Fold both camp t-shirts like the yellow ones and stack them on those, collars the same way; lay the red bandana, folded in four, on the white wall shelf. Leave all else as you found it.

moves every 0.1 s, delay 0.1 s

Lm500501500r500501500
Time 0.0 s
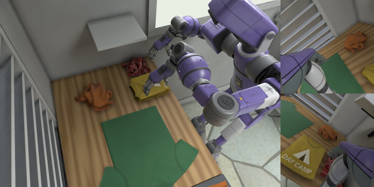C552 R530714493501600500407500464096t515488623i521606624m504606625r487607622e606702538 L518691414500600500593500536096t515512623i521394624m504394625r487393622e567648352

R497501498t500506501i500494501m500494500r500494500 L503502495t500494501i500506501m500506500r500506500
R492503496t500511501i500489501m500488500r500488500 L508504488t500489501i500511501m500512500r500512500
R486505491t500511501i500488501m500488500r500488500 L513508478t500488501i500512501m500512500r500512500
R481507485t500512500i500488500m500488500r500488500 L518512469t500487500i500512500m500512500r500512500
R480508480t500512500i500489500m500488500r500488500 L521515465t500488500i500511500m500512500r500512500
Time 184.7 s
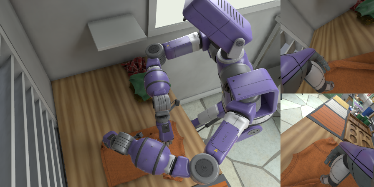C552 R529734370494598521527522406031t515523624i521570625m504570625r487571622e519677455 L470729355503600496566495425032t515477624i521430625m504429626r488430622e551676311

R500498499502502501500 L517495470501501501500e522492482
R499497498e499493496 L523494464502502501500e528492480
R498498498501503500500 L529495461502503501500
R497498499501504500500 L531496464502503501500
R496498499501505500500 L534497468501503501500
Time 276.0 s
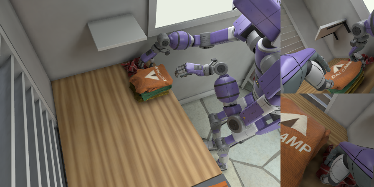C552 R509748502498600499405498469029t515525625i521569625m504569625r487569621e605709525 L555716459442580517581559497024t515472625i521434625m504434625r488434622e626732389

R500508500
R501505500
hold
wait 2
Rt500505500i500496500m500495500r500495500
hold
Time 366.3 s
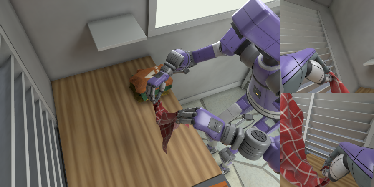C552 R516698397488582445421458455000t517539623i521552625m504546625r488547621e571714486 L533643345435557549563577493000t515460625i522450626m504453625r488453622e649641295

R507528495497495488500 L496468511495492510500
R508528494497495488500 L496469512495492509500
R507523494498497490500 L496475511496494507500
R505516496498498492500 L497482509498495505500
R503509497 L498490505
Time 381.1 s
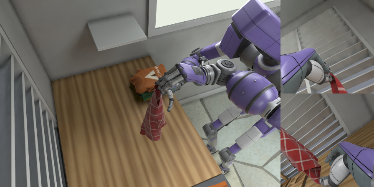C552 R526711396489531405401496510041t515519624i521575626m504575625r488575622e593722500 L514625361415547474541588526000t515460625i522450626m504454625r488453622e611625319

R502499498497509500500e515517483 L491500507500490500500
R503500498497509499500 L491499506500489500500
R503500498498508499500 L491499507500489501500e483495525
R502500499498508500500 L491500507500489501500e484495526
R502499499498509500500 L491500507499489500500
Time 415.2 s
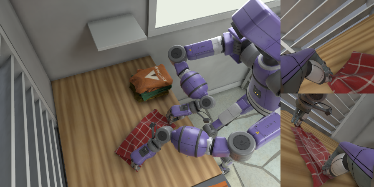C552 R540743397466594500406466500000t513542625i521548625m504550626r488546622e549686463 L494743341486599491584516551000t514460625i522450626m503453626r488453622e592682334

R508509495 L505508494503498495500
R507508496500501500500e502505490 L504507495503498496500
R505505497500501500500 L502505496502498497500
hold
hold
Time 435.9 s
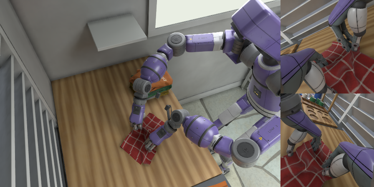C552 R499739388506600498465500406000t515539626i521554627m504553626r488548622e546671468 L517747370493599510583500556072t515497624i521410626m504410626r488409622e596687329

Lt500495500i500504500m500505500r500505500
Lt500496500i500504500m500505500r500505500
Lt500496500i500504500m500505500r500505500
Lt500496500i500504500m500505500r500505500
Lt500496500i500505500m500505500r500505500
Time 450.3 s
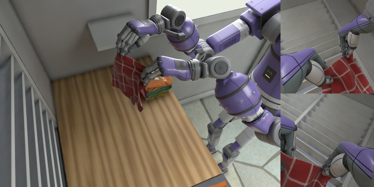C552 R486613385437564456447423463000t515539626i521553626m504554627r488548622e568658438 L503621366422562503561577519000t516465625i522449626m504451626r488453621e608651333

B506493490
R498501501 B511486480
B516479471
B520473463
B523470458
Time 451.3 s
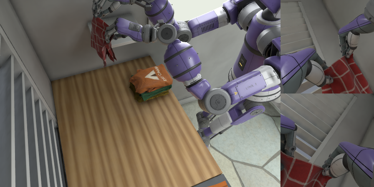C552 R456613447428564473440423477000t515539626i521553626m504554627r488548622e550658475 L468622424425562522564577503000t516465625i522449626m504451626r488453621e565651363

B521472461
B518477468
B514483476
B508490485
hold
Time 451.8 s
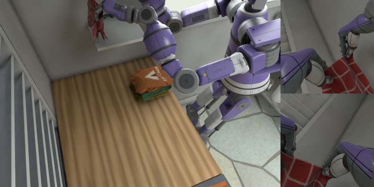C552 R446613481426564482438423485000t515539626i521553626m504554627r488548622e543658499 L456622457428562531564577495000t516465625i522449626m504451626r488453621e543651386

hold
hold
hold
hold
hold
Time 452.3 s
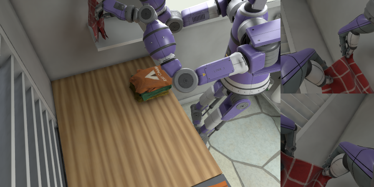C552 R447613481425564482438423485000t515539626i521553626m504554627r488548622e543658501 L456621458428562532564577495000t516465625i522449626m504451626r488453621e542651388

hold
hold
hold
hold
hold
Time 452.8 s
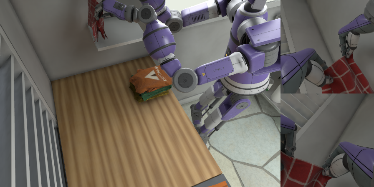C552 R447613482425564482438423485000t515539626i521553626m504554627r488548622e543658501 L456621458428562532564577495000t516465625i522449626m504451626r488453621e542651388

hold
hold
hold
R500500500 L500500500
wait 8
R496500501 L496500501
R491500503e498495508 L492500503
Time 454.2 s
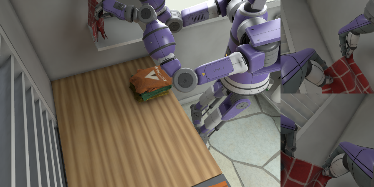C552 R446613482425564482438423485000t515539625i521553626m504554627r488548622e543658501 L455621458428562532564577495000t516465625i522449626m504451626r488453621e541651388

R486500505e497491515 L487500505
R483500506500500501500e497489516 L483500506500501501500
R482500506e497487515 L481500506
R481501506500501501500e496486514 L481501505
R481501506e496485513 L481501505
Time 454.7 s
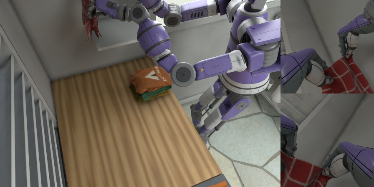C552 R438613484425564483438423485000t515539625i521553626m504554627r488548622e542653507 L447622461428562532564577494000t516465625i522449626m504451626r488453621e540648393

R481502505e496484511 L481502505500501501500
R481501505e497483509 L481502505
R482503504e497485503 L482503503
R484507501e498489497 L484506500
R487512498 L487511498
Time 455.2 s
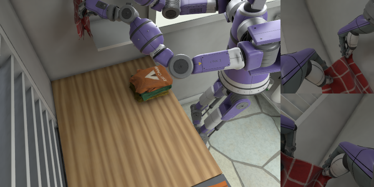C552 R428614487425563483438423486000t515539626i521553626m504554627r488548622e540644512 L437623463428561533563577494000t516465625i522449626m504451626r488453621e538644399

R491515497500501501500 L491515497
R495519498 L495520498
R498520500 L498520500
R500518500500500499500 L500519500
R500520501 L500519500500500499500
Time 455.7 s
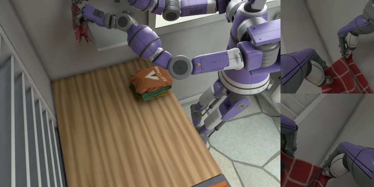C552 R425624486424563484439422486000t515539625i521553626m504554627r488548622e540646510 L434632463428561533563578494000t516465625i522449626m504451626r488453621e539647401

R500520500500500499500 L500520499
R501520500500500499500 L501520500500501499500
R502519501 L502519500500501499500
R503518502500501499500 L503519501
R505519503 L505519502500501499500
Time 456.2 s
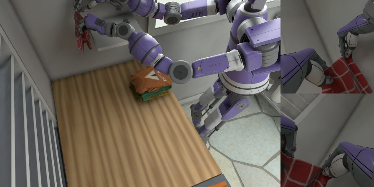C552 R425634486425564484437423486000t515539625i521553626m504554627r488548622e542653511 L434643463429562533564576493000t516465625i522449626m504451626r488453621e541653401

R508517503500501499500 L506517502
R510517504501501499500e507516509 L506515502500501498500
R511515504501501498500e508513514 L507513503500501498500
R513513505500501498500 L508511503499501498500
R514511505500501498500 L508509503499501498500
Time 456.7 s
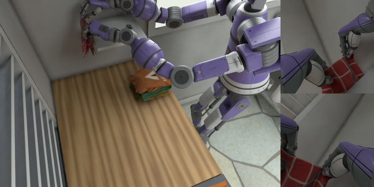C552 R430643488427566486435425487000t515539625i521553626m504553627r488548622e546661515 L438652464432564534566575492000t516465625i522449626m504451626r488453621e543659400

R515510506500500498500 L508506503500501498500e501502494
R516509506500500497500 L509506503500501497500
R516509506501501497500 L510505504
R517508507501501498500 L511504505499501498500
R517508507500501498500 L512504505499501497500
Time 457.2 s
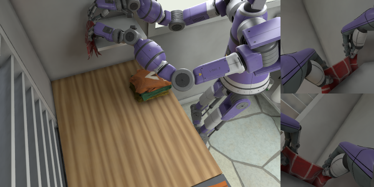C552 R439649492429570487432428488000t515539625i521553626m504553627r488548622e551669519 L443655466435567535569572491000t516465625i522449626m504451627r488453621e544662398

R517507507500501498500 L514502505500501498500
R517507506500501498500 L515502506500501498500
R517506506501501498500 L515502506500501498500
R517505507501501498500 L515502506500501498500
R517505507500501497500 L516502506500501498500
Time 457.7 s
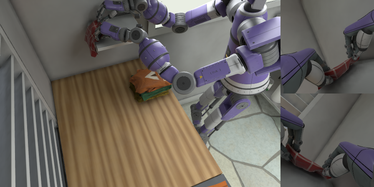C552 R449652495431572489429431488000t515539625i521553626m504553627r488548622e557676523 L451657469438570536572569489000t516465625i522449626m504451627r488453621e546664396

R517505507 L516502507500502498500
R517505507500501498500 L516502507499502498500
R518505507500501498500 L516502507499501498500
R518504507501501498500 L517501507500501498500
R518503507501501498500 L518502507500501498500e502502497
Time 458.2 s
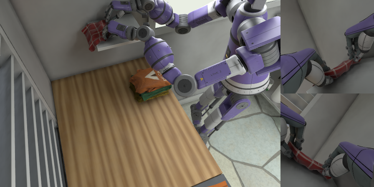C552 R459655499434574490426433490000t515539625i521553626m504553627r488548622e563680528 L460658473441572536574566487000t516465625i522449626m504451627r488453621e547667395

R517503507500501498500 L517502506499501498500e502502497
R518503507500501498500 L517501506499501498500e502503499
R518503507500501498500 L517502508500501498500
R517502507500501498500 L517501508500501498500
R514502506500501498500 L515501506500501498500
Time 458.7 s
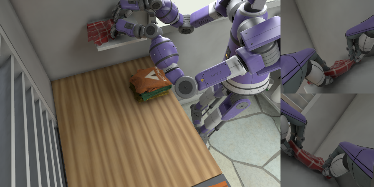C552 R469657504437577492424436491000t515539625i521553626m504553627r488548622e570684533 L470658477444574537576564485000t516465625i522449626m504451627r488453621e549670395

R510501504 L511501504
L505501502500501499500
hold
hold
R500500500
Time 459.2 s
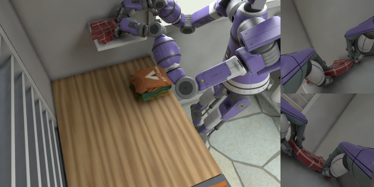C552 R472657505437578493423437491000t515539625i521553626m504553627r488548622e572685534 L473658478446575538576563484000t516465625i522449626m504451627r488453621e549671395

B499500500
B492496500
B480491500
R503499502500500500500 B473488500
B477490500
hold
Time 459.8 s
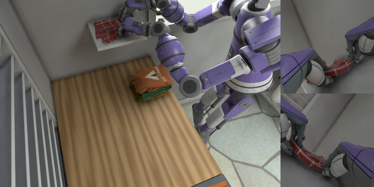C552 R479657508438578493423437491000t515539625i521553626m504553627r488548622e579685537 L480659481446575538576563484000t516465625i522449626m504451627r488453621e556671398

Lt500486496i498509497m500506497
Lt500489497i498507498m500505498
hold
hold
Lt501486496i499508497m500505497
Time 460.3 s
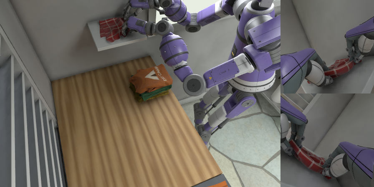C552 R482657509438578493423437491000t515539625i521553626m504553627r488548622e581685538 L483659482446575538576563484000t515465626i521450626m504451627r488453621e559671399

Lt500489497i500506498
hold
Lm501504498
Lt500488497i499507498
Rt502519494 L500500500t500489497i499506498
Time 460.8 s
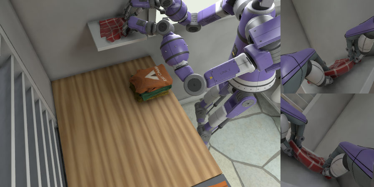C552 R482657509438578493423437491000t515539625i521553626m504553627r488548622e581685538 L483659482446575538576563484000t516465626i522450626m504451626r488453621e559671399

Rt501511496i499495498m500499498r499505500 Lt500494498i499500500m500498499r499494501
Rt501498498i500505499m500507498r499512501 L500499500t499503498i499491500m500488499r499485501
Rt500489499i500512499m500511499r500515501 L500498500t499508499i499485500m500484500r499482500
Rt500487500i500512499m500511500r501509499 Lt499510499i500483500m500485499r501487500
Rt500490500m500506500r500508499 L500499500t500506500i500491499r501493500
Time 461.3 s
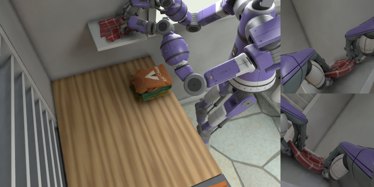C552 R482657509438578493423437491013t515534624i521561625m504562625r487561622e581685538 L483658482446575538576563484016t515469624i521439626m504438626r487437622e559670399

Rt500497500m500502500 L500499500m500497499r501497500
R500501500 L500499500
Ri500499500r500501500 L500499500m500500501
Ri500499500 L500499500
L501499501
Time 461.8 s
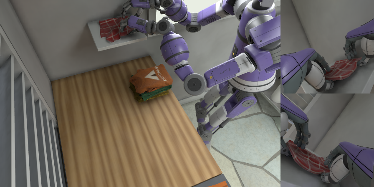C552 R482657509438578493423437491023t515528624i521566625m504566625r487566621e582685538 L483657482446575538576563484025t515473624i521433625m504433626r488432622e559670399

R502500500 L505499502
R504500501 L508499503
R506498502 L513499504
R508497503 L517498504
R508496502 L518497504
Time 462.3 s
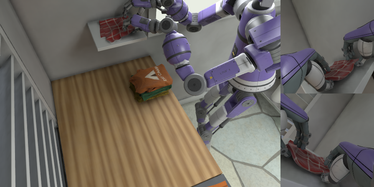C552 R484657510437578493423437491023t515528624i521565625m504566625r487566621e583685539 L488657483446575538576563484025t515473624i521433625m504433626r488432622e560672400

R508494501 L518496503
R508492500 L517495502
R507491499 L516493500
R505489498500501500500 L515491498
R505487496 L513489496e497495496
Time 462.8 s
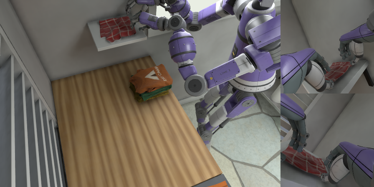C552 R488653510438578493423437491023t515528624i521565625m504566625r487566621e583685540 L497654484446575538576563484025t515473624i521433625m504433626r488432622e560673400

R505486495500502500500 L511487495
R505486495 L511486494
R504485494500502500500 L510486493
R503486494500502500500 L508486493
R502488495500502500500 L505488494
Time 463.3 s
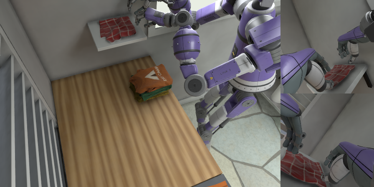C552 R491644507437578495423437494023t515528624i521565625m504566625r487566621e577681538 L503646481446575538576563484025t515473624i521433625m504433626r488432622e559670398

R502492496 L503492496
R501496498 L502496498
hold
hold
hold
hold
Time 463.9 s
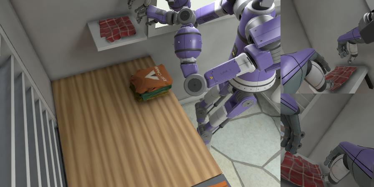C552 R491642506437578496422437495023t515528624i521565625m504566625r487566621e575680537 L504643479446575538576563484025t515473624i521433625m504433626r488432622e558669398

L494500498498500497500t500497500i500502500m500504499r500504500
L487500496496501494500t500492500i500507500m500506499r500506500
L480500493495502492500t500490501i500510501m500505500r500506500
L474501491493502490500t500496500i500504500m500504500r500506500
L472500490492502489500t500496500i500504500m500504500r500505500
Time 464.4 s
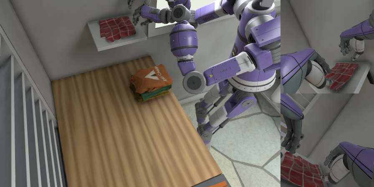C552 R491642506437578496422437495023t515528624i521565625m504566625r487566621e575680537 L498644477454582534582554479011t515465625i521441626m504438625r488439622e556665398

L472501490491503488500t500499500m500499500
L472503490491503489500t500495498i500504499m500500499
L472504490491504489500t500499500i500501500m500502500
L471505491491504490500t500497499i500502499m500501500
L470506492491505490500t501493498i500504499m500502500
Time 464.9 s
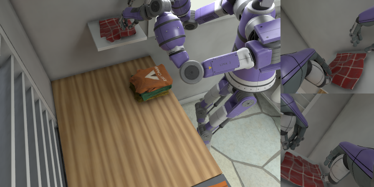C552 R491642506437578496422437495023t515528624i521565625m504566625r487566621e575680537 L483646471476595520589530467004t515462624i521444625m504441625r488443622e550652400

L469508494490506491500t501487496i499507498m500503499
L468510496490506492500i499506498
L470514498491505492500t499506502i500497501m500501501
L474517500492504492500e498467532
L483518501494503494500e500473525
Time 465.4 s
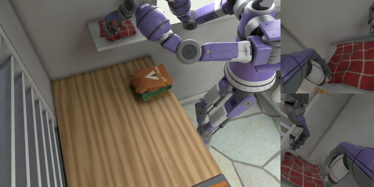C552 R491642506437578496422437495023t515528624i521565625m504566625r487566621e575680537 L467652468494600505588507453000t515458623i521445625m504443625r488443622e546636412

L492516500496501496500e501485515
L497512499e501495506
Le500499501
hold
hold
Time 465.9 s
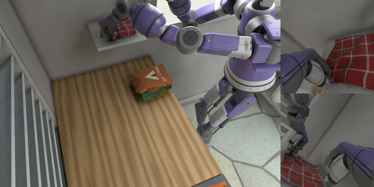C552 R491642506437578496423437495023t515528624i521565625m504566625r487566621e575680537 L464657468500600500588500452004t514462624i521444625m504443626r488443622e547628419

hold
hold
L500502500
L500504500
L500506500e499501497
L500507500e499500496
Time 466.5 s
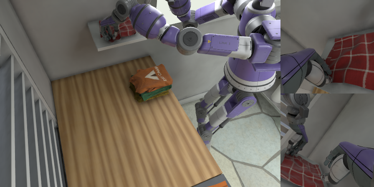C552 R491642506437578496422437495023t515528624i521565625m504566625r487566621e575680537 L464659468500600500588500452004t514462624i521444625m504443626r488443622e547629419

L500506500e499501498
L500505500e500503499
Le499503500
hold
Lt501501500
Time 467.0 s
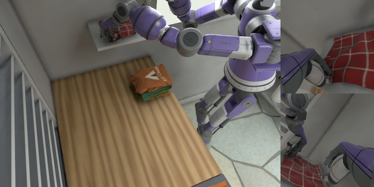C552 R491642506437578496423437495023t515528624i521565625m504566625r487566621e576680537 L464660468499600500588501452003t514462624i521444625m504444625r488443622e547629418

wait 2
L500503501
L499502501
L499502502499501499500
L498501504499502500500t501500500i500498500
L496501506500503500500
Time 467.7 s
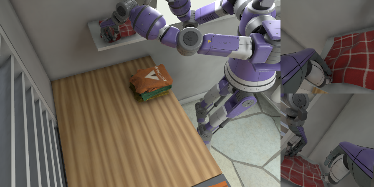C552 R491642506437578496422437495023t515528624i521565625m504566625r487566621e575680537 L464660469500600500587500451004t515463624i521445625m504444625r488443622e547628420

L495501506500504500500m500499500
L494500507500505500500i500498501
L497502506500504500500t501499500
Lt500499500e506489517
L500503500500501500500
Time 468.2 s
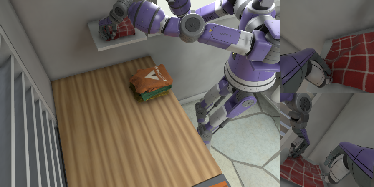C552 R491642506437578496423437495023t515528624i521565625m504566625r487566621e575680537 L462660472500600500584500445005t516463624i521443625m504443625r488443622e550620432

Li501499501
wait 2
L500503501
L500502501i500499500
L500497501e498505493
L501492500500499500500e494508484
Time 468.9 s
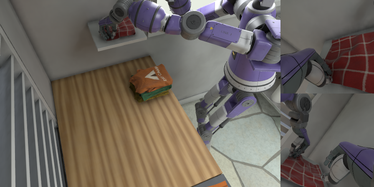C552 R491642506437578496422437495023t515528624i521565625m504566625r487566621e576680537 L462660472499600500583501445004t515462624i521444626m504443625r488443622e550620433

L501488499500498501500e495506483
L502487499i500501500e498500487
L502495500e500500494
Le501500499
hold
